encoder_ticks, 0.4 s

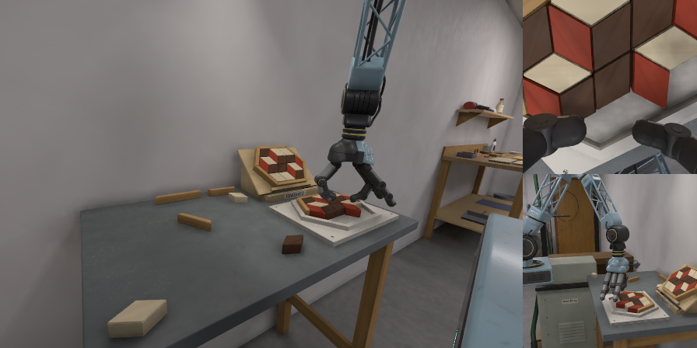R joints 10 26 -29 128 25 31 74, 469 -290 71, 1 0 -100, -68 -74 0, 40, tips 0 -33 158, 30 124 157, 0 30 160, -30 124 157. Torso joints 506. Base. Camera 183 343 295, 68 -69 -24, -70 -71 7
2165,2342,1716,3501,2329,2401,2893,40,0,-33,158,30,124,157,0,30,160,-30,124,157,506,0,0,2048

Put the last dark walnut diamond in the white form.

2006,2302,1683,3582,2342,2365,3088,40,0,-33,158,30,124,156,0,30,160,-30,124,157,506,0,0,2048
